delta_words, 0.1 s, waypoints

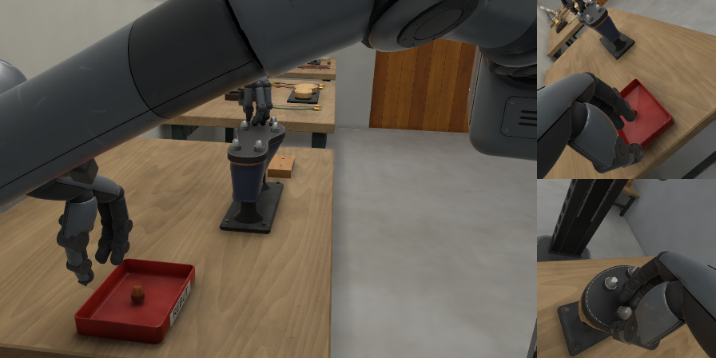R -25 239 1074, 0 100 -3, 52 -2 -86, 26, tips 16 25 124, 25 68 125, 6 68 125, -13 40 66. L -188 280 484, 0 100 0, -27 0 -96, 30, tips 17 -24 123, 26 -70 125, 6 -70 125, -13 -40 67. Base. Camera 416, 1 34 94, 100 -2 0

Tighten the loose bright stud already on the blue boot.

R left 1 away 1 tipaway 1 ccw 38 tipleft 1 open 1t499500500i500501500m500500501r500501499 L right 1 down 1 near 1 tipaway 0 open 1t500501501i500500500m500500500r500500500 B500500500
